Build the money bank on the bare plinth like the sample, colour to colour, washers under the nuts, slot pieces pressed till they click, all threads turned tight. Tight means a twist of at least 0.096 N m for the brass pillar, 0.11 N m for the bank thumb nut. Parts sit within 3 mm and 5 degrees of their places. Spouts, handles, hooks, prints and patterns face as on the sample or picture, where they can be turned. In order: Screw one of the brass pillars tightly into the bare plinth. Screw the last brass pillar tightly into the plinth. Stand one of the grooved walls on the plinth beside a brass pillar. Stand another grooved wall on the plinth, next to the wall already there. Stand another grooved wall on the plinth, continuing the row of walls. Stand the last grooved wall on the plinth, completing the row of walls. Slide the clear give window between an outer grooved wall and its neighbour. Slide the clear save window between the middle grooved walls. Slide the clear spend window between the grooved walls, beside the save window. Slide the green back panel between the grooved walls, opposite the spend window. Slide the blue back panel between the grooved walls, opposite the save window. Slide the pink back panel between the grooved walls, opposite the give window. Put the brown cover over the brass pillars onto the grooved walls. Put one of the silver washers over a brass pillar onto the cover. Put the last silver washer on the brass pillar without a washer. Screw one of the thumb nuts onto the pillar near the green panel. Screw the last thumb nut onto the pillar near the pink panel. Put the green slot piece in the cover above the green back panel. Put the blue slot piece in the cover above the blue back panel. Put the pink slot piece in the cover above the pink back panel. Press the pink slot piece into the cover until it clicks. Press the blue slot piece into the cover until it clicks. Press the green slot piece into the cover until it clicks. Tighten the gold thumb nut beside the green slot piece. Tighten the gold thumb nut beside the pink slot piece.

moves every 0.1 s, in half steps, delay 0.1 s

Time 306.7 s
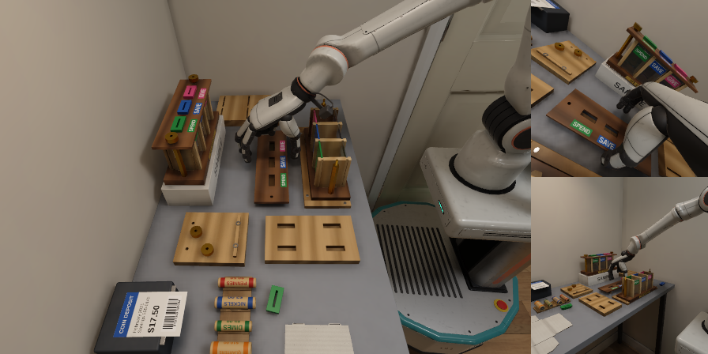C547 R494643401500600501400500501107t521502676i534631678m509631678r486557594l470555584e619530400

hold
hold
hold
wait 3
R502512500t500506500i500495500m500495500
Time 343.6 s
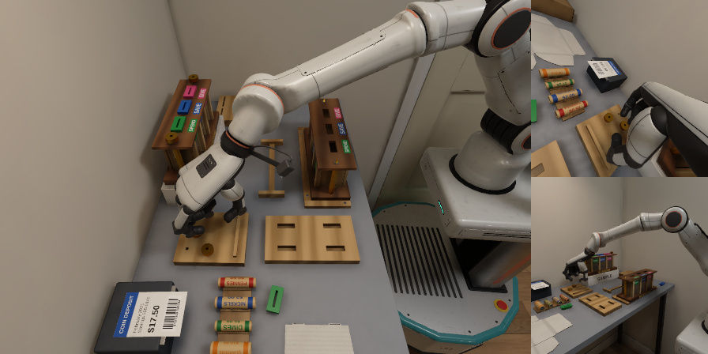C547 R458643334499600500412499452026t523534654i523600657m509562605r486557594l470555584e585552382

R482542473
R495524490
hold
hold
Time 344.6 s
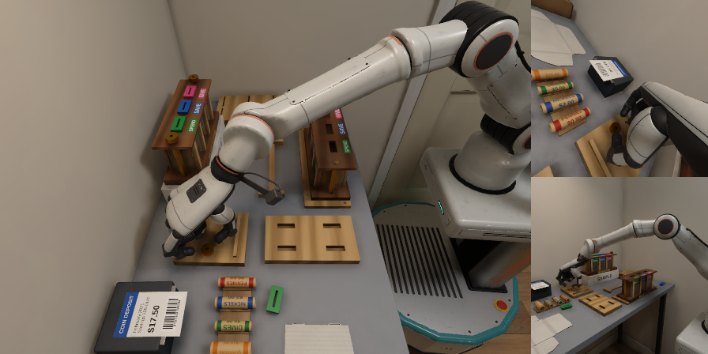C547 R457647331497600499412497452026t523534654i523600657m509562605r486557594l470555584e582556380

R502496502
hold
hold
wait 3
R502510502t501506500i501494499
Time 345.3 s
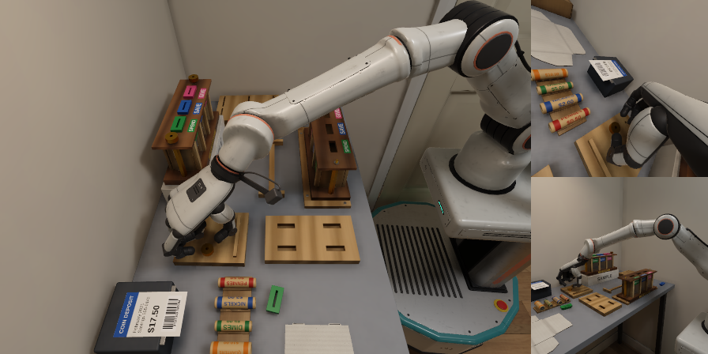C547 R457647332497600499412497452026t523534654i523600657m509562605r486557594l470555584e582556380

R502522502
R502526502
R500518502t500502500i500495500
R502508502
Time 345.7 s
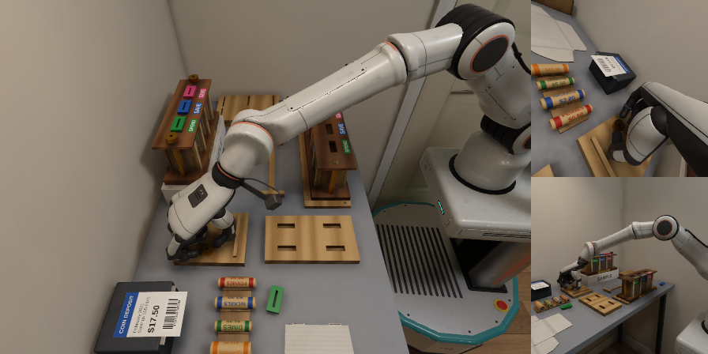C547 R457653332498600499412497452016t524540654i524592656m509562605r486557594l470555584e580557380

Rt500501500i500496500
Rt500502500i500495500
Rt500503500
Rt500504500i501495500
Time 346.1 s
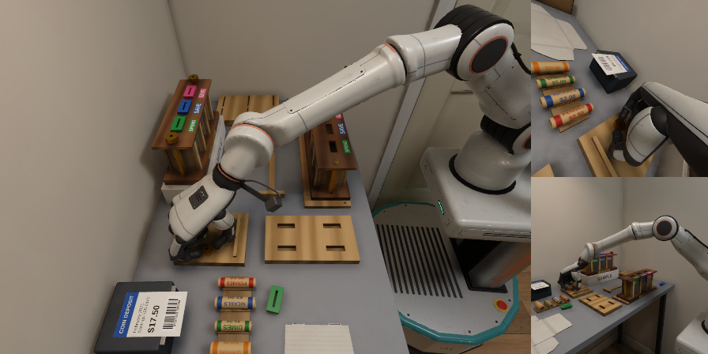C547 R457653332497600499412497452012t524542655i525589657m509562605r486557594l470555584e580557380

Rt500501499i500498499
R502492502t501504498i501495497m500500497r500501497l500501498
R502484502t501508497i501492496m500500495r500500496l501500496
R502472502t501509497i501491496r500500496l501501496
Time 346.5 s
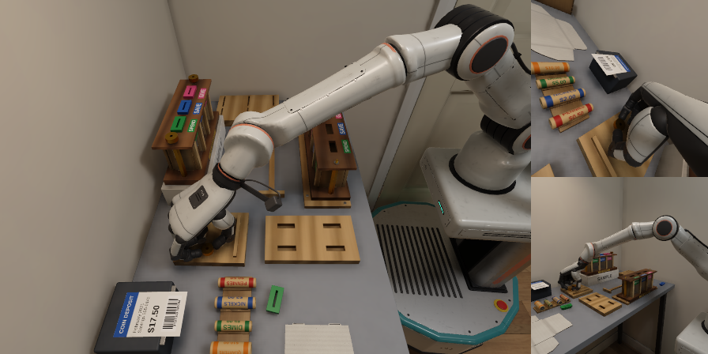C547 R457651332497600499412497452010t524543654i525586656m509562601r486557591l470556582e581557380

R502466502t501510497i501491497m500500495r499500496l501501496
R502468500t502510497i502491497m500500496r499500496l501501496
R502478500t502511497m500500496r500501496
R502488500i502490496m500500496r500501496l500501497
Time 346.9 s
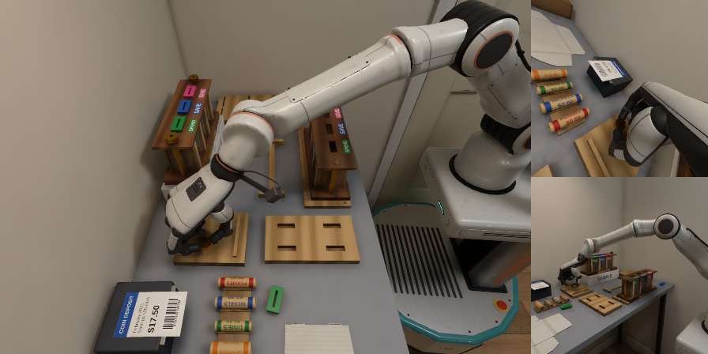C547 R457646332497600499412497452009t524544654i526586656m509562596r486557586l470557577e582556381

R502494502m500500496r500501496l500501497
Rm500500496r500501496l500501497
Rm500501496l500501497
R502494502r499502498
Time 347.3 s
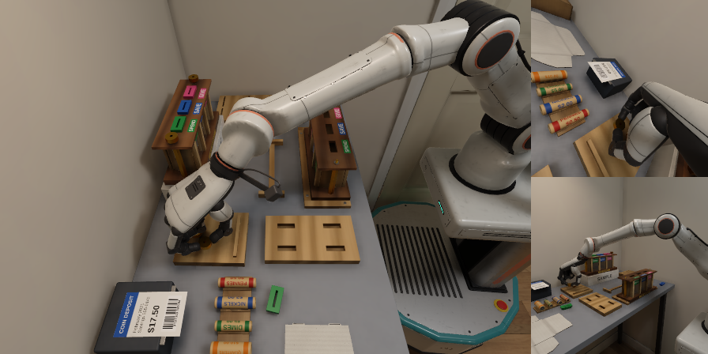C547 R457645332497600499412497452009t524544655i526586656m509562591r486558581l470558574e582556381

R508478505500498500500
R519458511500496500500
R548448525500488500500m500501499r500502498l500501499
R576450541500480500500
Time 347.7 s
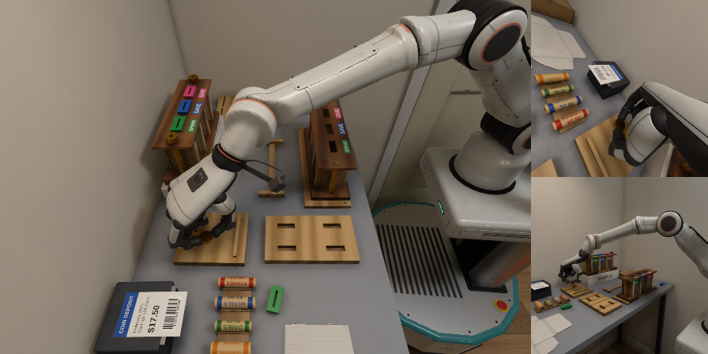C547 R462638334497600499415497448009t524544655i526586656m509563589r486560580l469559572e587550383

R593456550500470500500
R603464553500462498500
R607470555498456496500
R605472555498452496500
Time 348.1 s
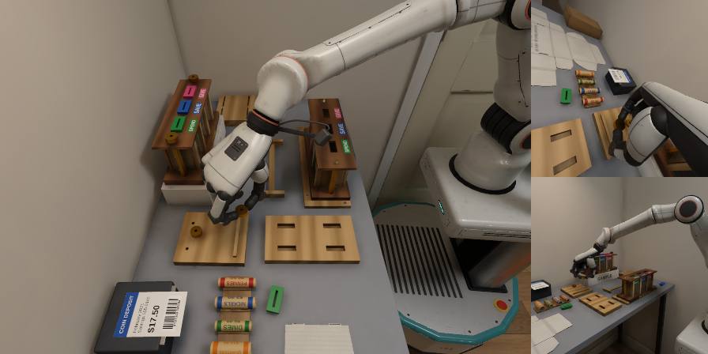C547 R483630346496600498431496427010t524544655i526586656m509564589r486561579l469560572e603537391

R603472555500446496500
R603472553500440494500
R605472555500436494500
R601472553500434494500
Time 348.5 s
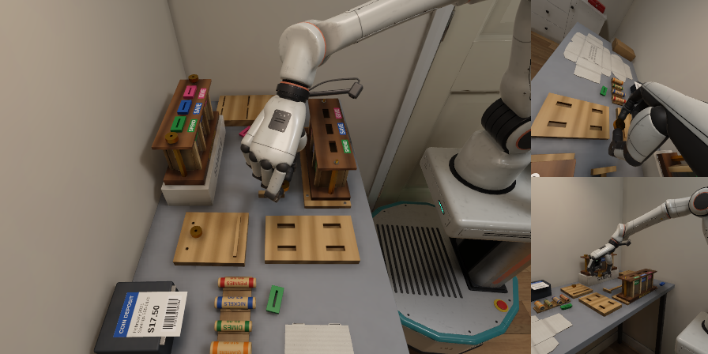C547 R505624358496600496469495405010t524544655i526586656m509564589r486561579l469560572e612532397

R597474550502432494500
R591476548502432494500
R579480543503438492500
R566488536503448492500
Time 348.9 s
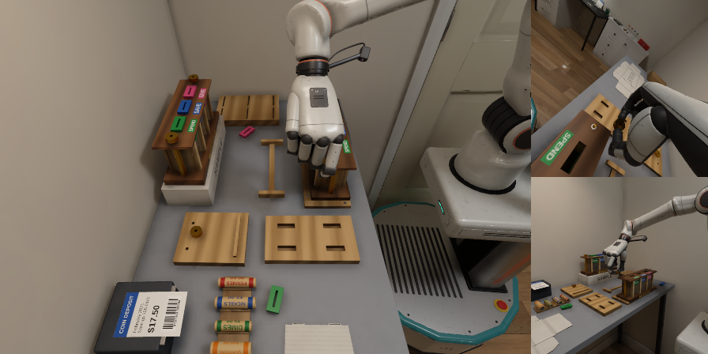C547 R524619368497600496518496402010t524544655i526586656m509564589r486561579l469560572e616531399

R548500525501464492500
R533508516501478492500
R515508509
hold
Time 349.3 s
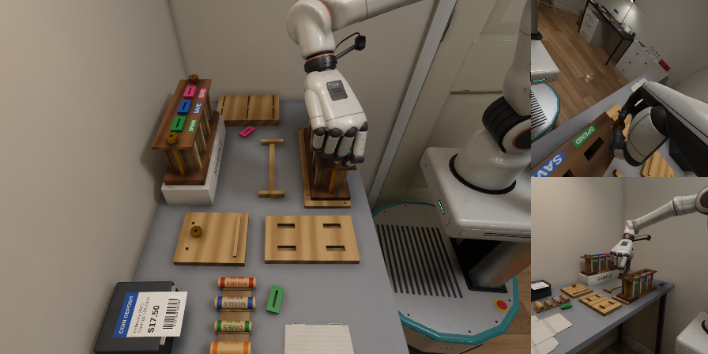C547 R531619372500600496535496407010t524544655i526586656m509564589r486561579l469560572e615531400

hold
hold
hold
Rt503511495i501491496
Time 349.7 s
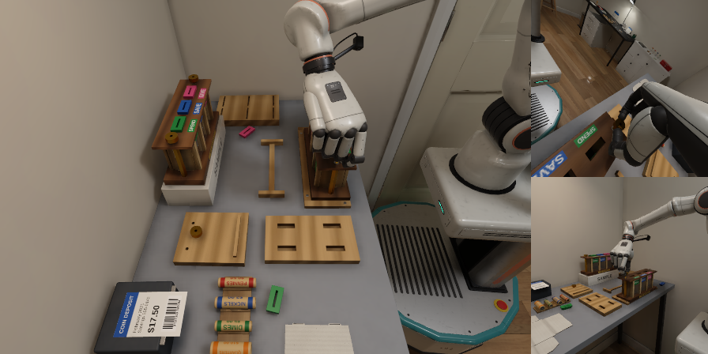C547 R531620372502600496535496407010t524544655i526586656m509564589r486561579l469560572e615532400

hold
hold
R504504500
R504512500
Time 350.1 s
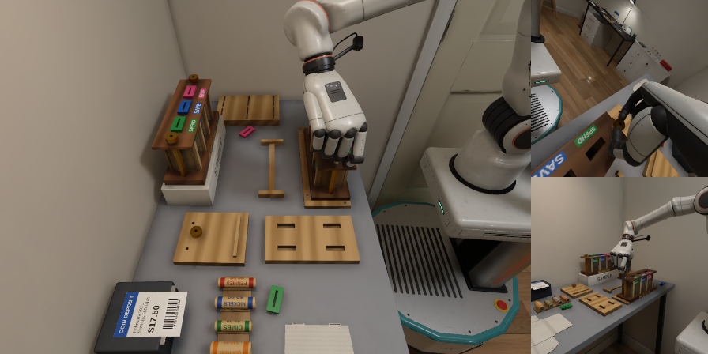C547 R532620372502600496535496407009t525544654i525586656m509564589r486561579l469560572e615532400

R502516500
R502514500
R502508502
hold
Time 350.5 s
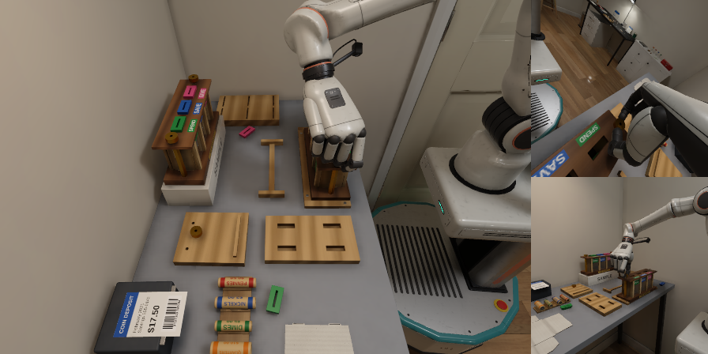C547 R532623372502600496535496407009t525544654i525586656m509564589r486561579l469560572e614532400

hold
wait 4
R502500502500512500500
R502500502500528500500
R502498504500548502500
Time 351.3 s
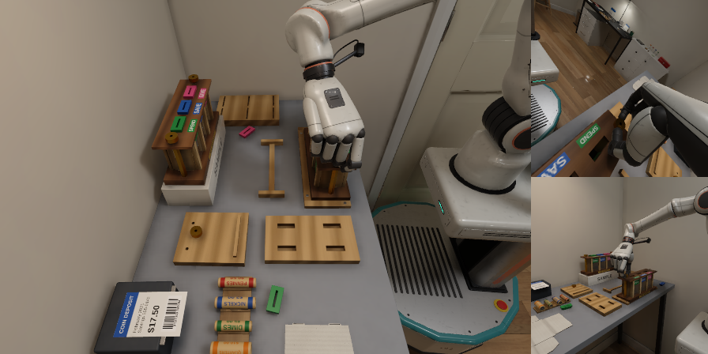C547 R531623372502600496526496403009t525544654i525586656m509564589r486561579l469560572e616531400

R502500504500566502500
R502500504500580502500t501510497i502490496
R502498506500588502500
R504498506500586504500
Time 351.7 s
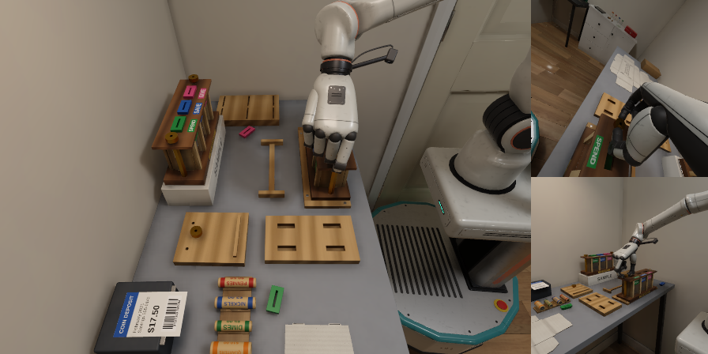C547 R531623373501600496469497405009t525544654i525586656m509564589r486561579l469560572e634527399

R504500504502578504500
R504500504502570504500
R504498504500558504500
R504500502502548504500
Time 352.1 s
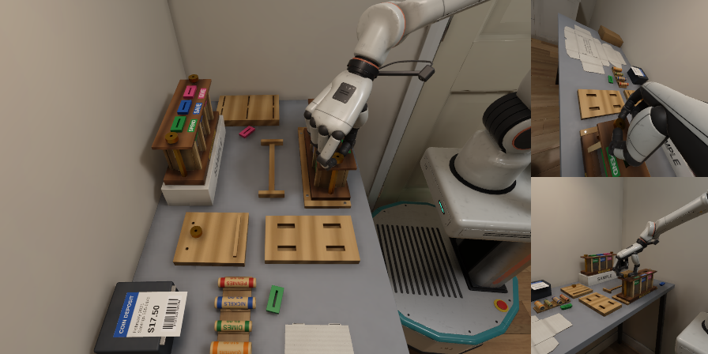C547 R531623374499600497425497434009t525545654i525586656m509564589r486561579l469560572e652526398

R504500502502544502500
R504500502502542502500
R504500502502540502500
R504500502502538502500
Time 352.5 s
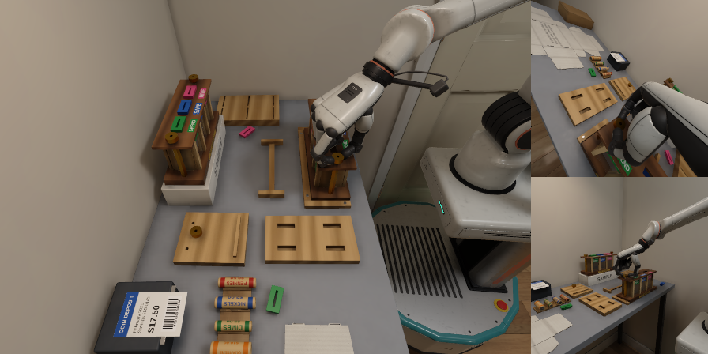C547 R532623374497600499408497461009t525545654i525586656m509564589r486561579l469560572e660527399

R504500502500534502500
R504500502500534502500
R504500502502534500500
R504500502502532500500
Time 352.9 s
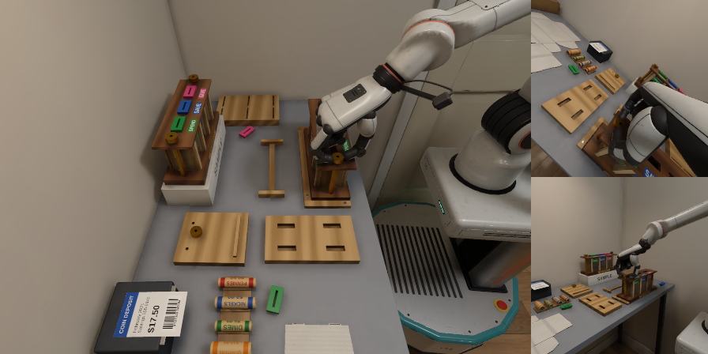C547 R532623374497600499401497487009t525545654i525587656m509564589r486561579l469560572e664528401

R504500502502534500500
R504500500500538500500
R504500500500540500500
R504500502502542500500
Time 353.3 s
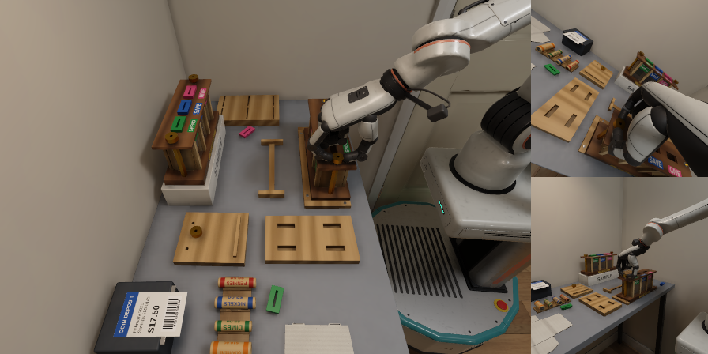C547 R532623374497600500401497515009t525545654i525587656m509564589r486561579l469560572e663528403

R504500500502542500500
R504500500502554500500
R504500500502574500500
R504500500502588500500
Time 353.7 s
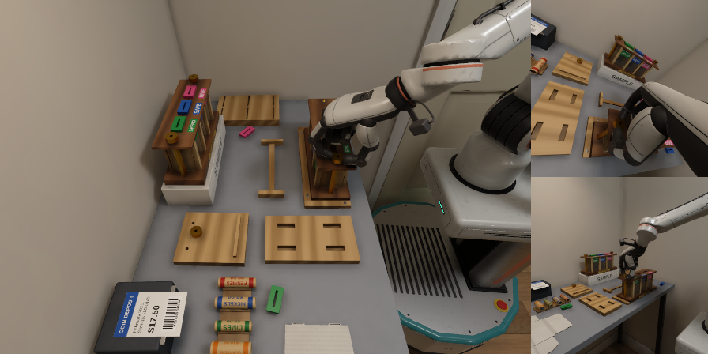C547 R533623374497600502417496555009t525545654i526586657m509564589r486561579l469560572e654526402

R502500498502592498500
R502500498500596498500
R502500498500598498500
R502500498500602498500
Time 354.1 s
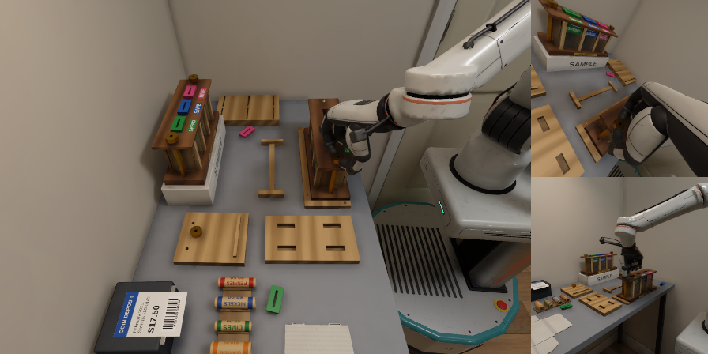C547 R534623374499600504475496597009t525544654i526586656m509564589r486561579l469560572e633527390

R500500498500600496500
R500500498500600496500
R500500498500600498500
R500500500500600498500
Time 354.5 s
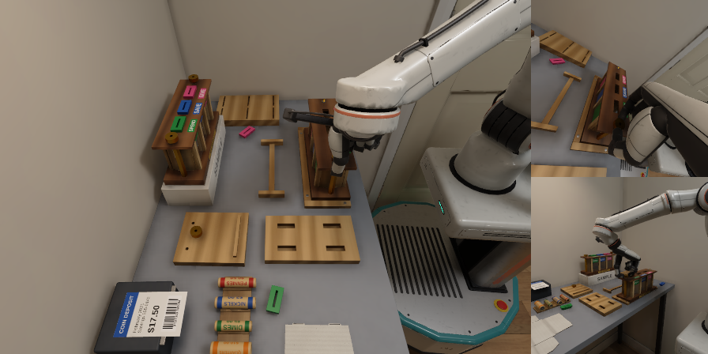C547 R534623373502600504556495583009t525544654i526586657m509564589r486561579l469560572e612534382

R500500500498602498500
R498500500498602500500
R498500500498602500500
R498500500496596500500
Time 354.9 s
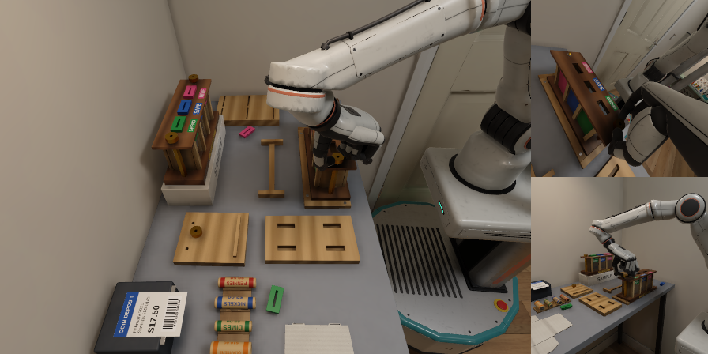C547 R533623372504600503596495529009t525544654i526586656m509564589r486561579l469560572e598541385

R498500502496586500500
R500500502496572500500
R500498502496552500500
R500498502498532502500
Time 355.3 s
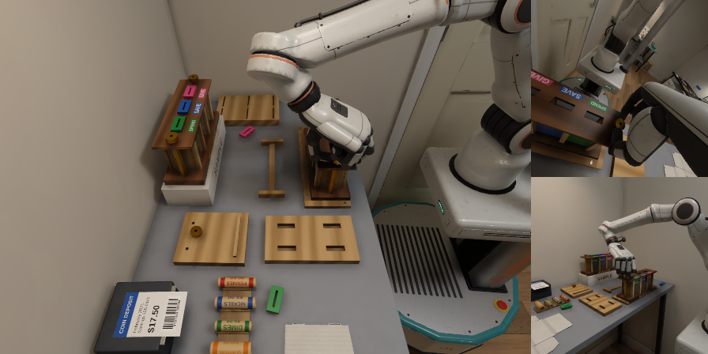C547 R533623372505600500597495475009t525544654i526586656m509564589r486561579l469560572e597541391

R502500502498514502500
hold
hold
hold
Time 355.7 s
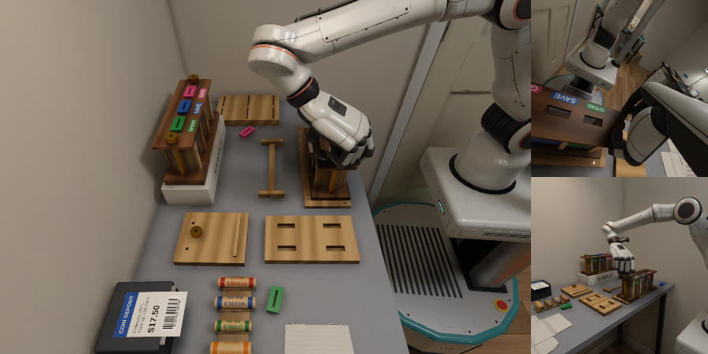C547 R532623372505600499595495469009t525544654i526586656m509564589r486561579l469560572e597541392

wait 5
R502500502500502500500t501506498i501494497
Rt500501500i500499500
Rt500499500i500501500
Rt500499500i500501500
Rt501498500i500502500
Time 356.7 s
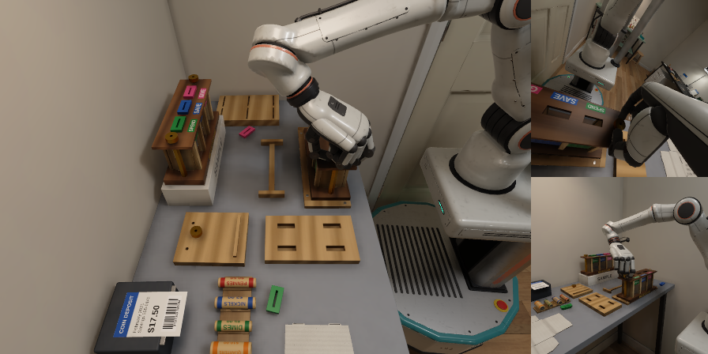C547 R532624372505600499595495468012t524542654i525588657m509564589r486561579l469560572e597541392

Rt501498500i500502500
R502498500500488502500t500492501i499509499m500499505r500498503l501498503
R504496500500470502500t499495500i499507499m500498510r500498505l500498504
R504496500500452500500t499498500i499505500m500497511r500496506l501497508
R504498502500436500500m500500508r500498508l500499505
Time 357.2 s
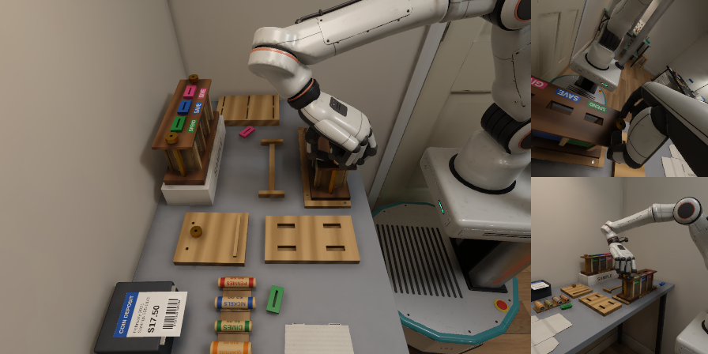C547 R533623372504600499599496484021t524536655i524596656m509562597r486559583l469558575e597541389

R504500502502420500500m500500506r500499505
R506498502502408500500r500500503l501500502
R506498502502404500500m500500503r500500503l501500502
R504498502502402500500l501500502
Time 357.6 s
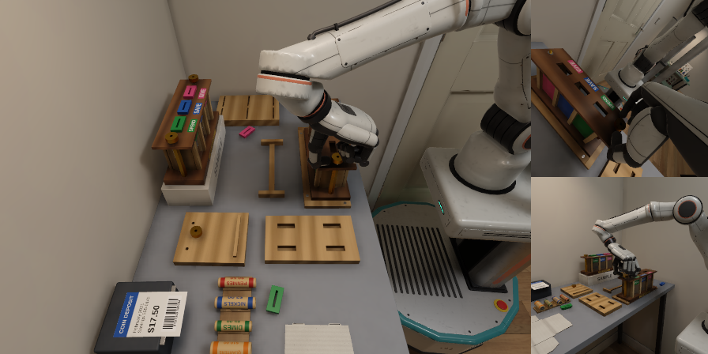C547 R533623372504600500589496545020t524537654i524596656m509562604r486557589l469556580e602539383

R504496502502400500500r500500503l500500502
R504496504502400500500r500500503l500500502
R504496506502402502500l500500502
R502496504502404502500l501499502
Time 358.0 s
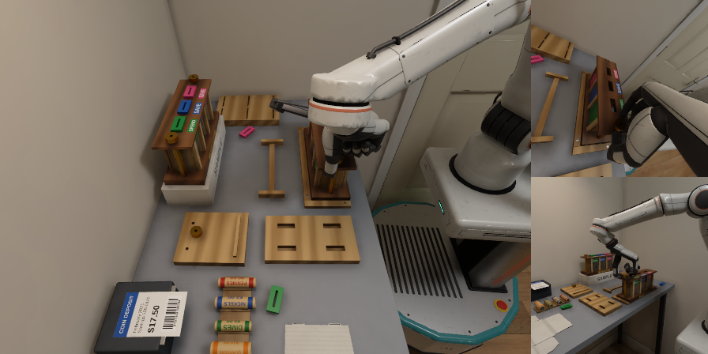C547 R533623373503600503534496594020t524537654i524596656m509562605r486557594l469556583e617532384

R502496504502402502500
R502496504500402502500
R502496504500402502500
R502496504500402504500
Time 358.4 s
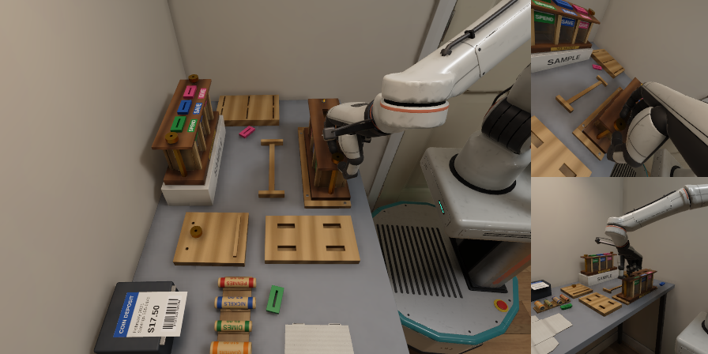C547 R533623374501600504461497592020t524537654i524596656m509562605r486557594l470556585e638526394

R500498504498404504500
R500498504498408502500
R500496502498422502500
R500496502498442504500
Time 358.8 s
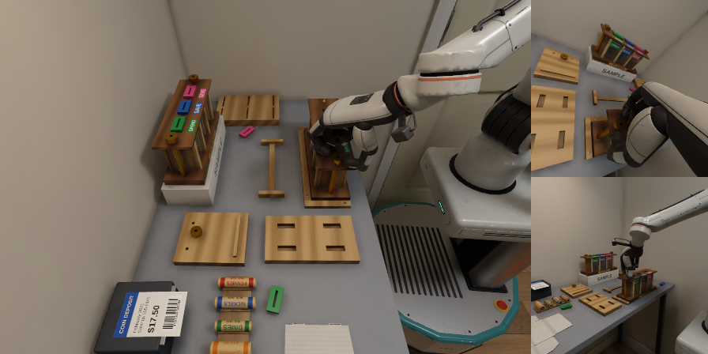C547 R533623374500600503410498544020t524537654i524596656m509562605r486557594l470555585e657527402

R500498502498452504500
R500498502498452502500
R500496502498456502500
R500496502498464502500
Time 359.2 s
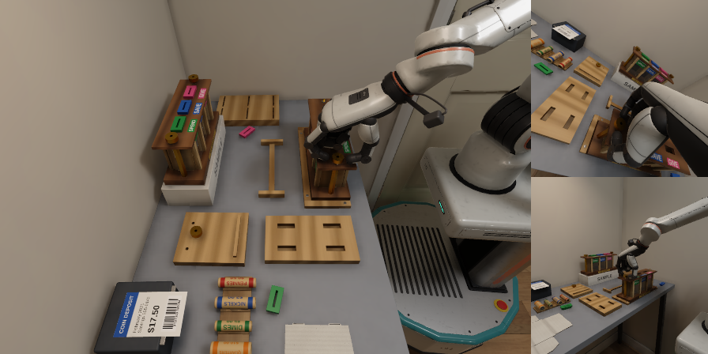C547 R532623374498600501400498503020t524537654i524596656m509562605r486557594l470555585e663528402

R500498502498466502500
R498498502498466502500
R498498502498466502500
R498498502498466500500
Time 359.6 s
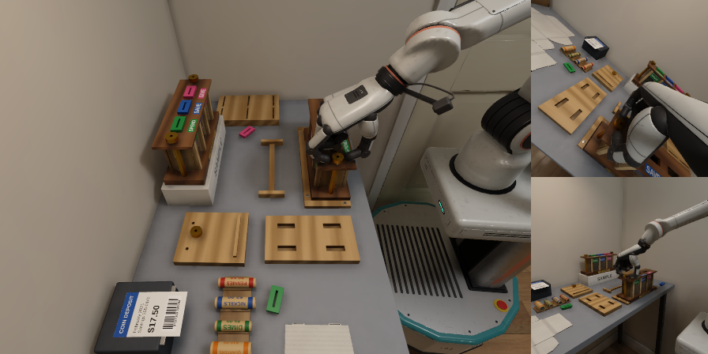C547 R532623374497600501402498480020t524537654i524596656m509562605r486557594l470555585e663527400

R498498502498464500500
R498500502498464500500
R500498500498464500500
R500498500498462500500
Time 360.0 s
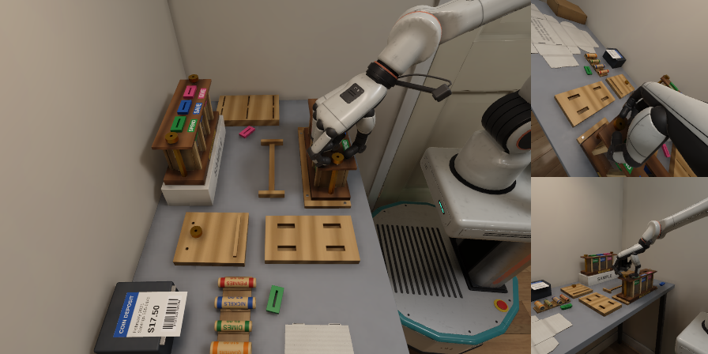C547 R532623374497600500411498454020t524537654i524596656m509562605r486557594l470555585e658527398

R500498500498460500500
R498500500498454500500
R498500500498446500500
R498500500498440498500
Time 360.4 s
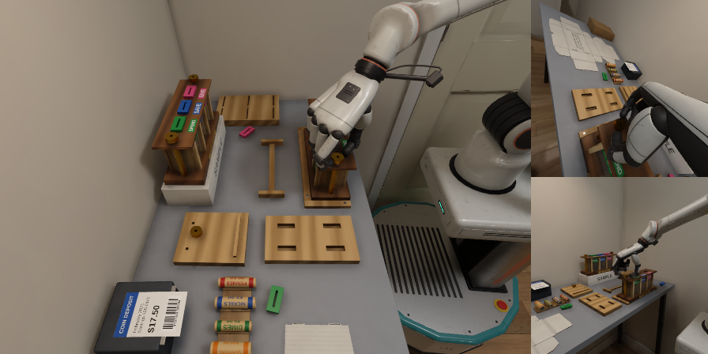C547 R532623373497600499431497427020t524537654i524596656m509562605r486557594l470555585e649526398

R500500500500430498500
R500500500500418498500
R500500500498412496500
R502502500500408496500
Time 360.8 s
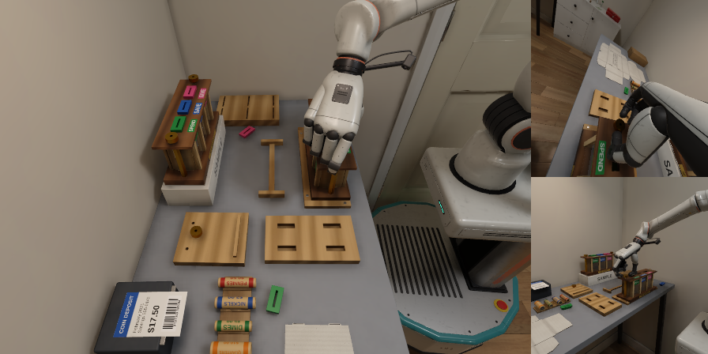C547 R531623373498600497482497402020t524537654i524596656m509562605r486557594l470555585e629528400

R502502498500422496500
R502500498500444496500
R502500500500468496500
hold
